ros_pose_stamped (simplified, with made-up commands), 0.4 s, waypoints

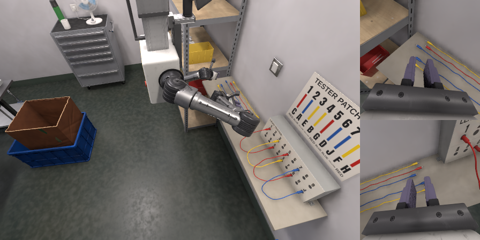R 474 -158 173, 86 -18 -47, -20 -98 0, 21. L 453 215 173, 75 46 -47, 53 -85 0, 20. Base. Camera -46 -865 1004, 11 63 -77, 98 -20 -3
right_pose: {position: {x: 0.4744, y: -0.1585, z: 0.1735}, orientation: {x: 0.853, y: -0.087, z: 0.511, w: 0.053}}
right_gripper: {position: 0.0207}
left_pose: {position: {x: 0.4530, y: 0.2152, z: 0.1728}, orientation: {x: -0.823, y: -0.236, z: -0.497, w: 0.140}}
left_gripper: {position: 0.0203}
base: {forward: 0.0000, left: 0.0000, turn_left: 0.000}

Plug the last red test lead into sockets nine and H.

right_pose: {position: {x: 0.5639, y: -0.1684, z: 0.1284}, orientation: {x: 0.812, y: -0.277, z: 0.486, w: 0.166}}
right_gripper: {position: 0.0247}
left_pose: {position: {x: 0.5447, y: 0.2388, z: 0.1282}, orientation: {x: -0.768, y: -0.378, z: -0.464, w: 0.228}}
base: {forward: 0.0000, left: 0.0000, turn_left: 0.001}
